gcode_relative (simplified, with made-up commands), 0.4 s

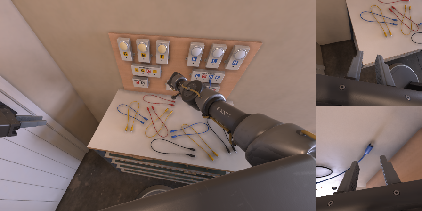R 671 -387 69, 9 -49 -87, 98 18 0, 42. L 488 391 337, 44 -50 -74, -75 -67 0, 25. Base. Head -13 50. Camera 126 -17 746, 63 -14 -77, -22 -98 0

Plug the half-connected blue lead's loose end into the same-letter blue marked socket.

T1 G91 G1 X4.1 Y-13.7 Z6.3
